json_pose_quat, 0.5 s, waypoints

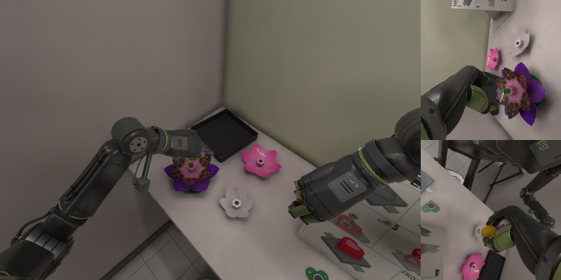R 305 -167 1019, 39 7 -92, -63 75 -21, 28, tips 15 26 124, 24 69 125, 6 69 126, -10 43 56, -22 41 51. L 467 115 920, 48 6 -87, -14 99 -1, 23, tips 15 -20 124, 15 -73 125, 6 -43 74, -10 -40 66, -22 -39 60. Base. Head 7 49. Camera 100 9 1417, 66 8 -75, 12 -99 0
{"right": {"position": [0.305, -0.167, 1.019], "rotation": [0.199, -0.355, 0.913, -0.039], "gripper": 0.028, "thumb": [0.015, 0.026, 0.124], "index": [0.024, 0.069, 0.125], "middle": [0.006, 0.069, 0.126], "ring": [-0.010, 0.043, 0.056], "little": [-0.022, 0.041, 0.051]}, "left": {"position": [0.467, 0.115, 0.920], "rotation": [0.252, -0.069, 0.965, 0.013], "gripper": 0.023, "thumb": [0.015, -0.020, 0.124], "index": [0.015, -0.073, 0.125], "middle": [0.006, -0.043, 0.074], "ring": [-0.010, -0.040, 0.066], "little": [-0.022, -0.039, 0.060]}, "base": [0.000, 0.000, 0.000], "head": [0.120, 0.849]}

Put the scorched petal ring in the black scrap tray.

{"right": {"position": [0.305, -0.166, 1.019], "gripper": 0.013, "thumb": [0.016, 0.037, 0.121], "index": [0.023, 0.062, 0.123], "middle": [0.006, 0.065, 0.125], "ring": [-0.010, 0.042, 0.056], "little": [-0.021, 0.041, 0.052]}, "left": {"position": [0.466, 0.116, 0.869], "rotation": [0.252, -0.069, 0.965, 0.014], "middle": [0.006, -0.044, 0.074], "little": [-0.021, -0.039, 0.060]}}
